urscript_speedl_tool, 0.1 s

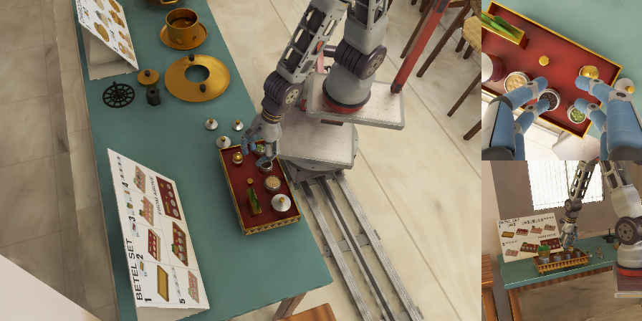R 79 983 651, -22 95 -22, -70 0 72, 38, tips 18 -27 146, 18 27 147, -18 27 147, -18 -27 146. Base. Camera 1105, 3 84 54, 100 -3 0

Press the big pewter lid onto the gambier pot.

speedl(in_tool([-0.048, 0.234, -0.015, 0.00, -0.01, -0.05]), a=5)
rq_move(177)
set_thumb([0.000, 0.000, 0.000])
set_index([0.000, 0.000, 0.000])
set_middle([0.000, 0.000, 0.000])
set_ring([0.000, 0.000, 0.000])
set_base([0.000, 0.000, 0.00])
